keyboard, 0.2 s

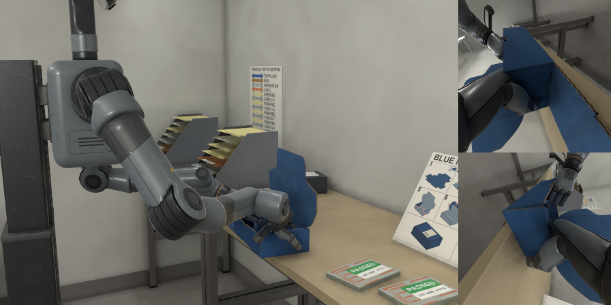R 180 512 1336, 61 76 21, -32 -1 95, 32, tips 17 28 124, 26 76 125, 6 77 125, -15 69 121. L 99 506 1549, 82 49 31, -36 2 93, 0, tips 15 -41 123, 24 -54 125, 6 -45 63, -14 -43 56. Base. Camera 1344, 0 18 98, 100 2 0

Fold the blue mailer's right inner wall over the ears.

R> r2 s1 i1 l4 x4 thumb 0 2 0
